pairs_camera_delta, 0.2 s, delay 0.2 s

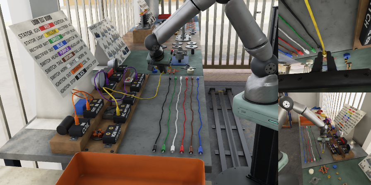R 125 -113 1451, 28 51 81, -92 -11 38, 10. Base. Camera 527, -5 -92 -39

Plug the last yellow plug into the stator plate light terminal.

position x=-19 y=-39 z=-58 rotation rx=-14.0 ry=+3.1 rz=+9.1 grip=-10 | base forward=+0 left=+0 turn_left=+0.0
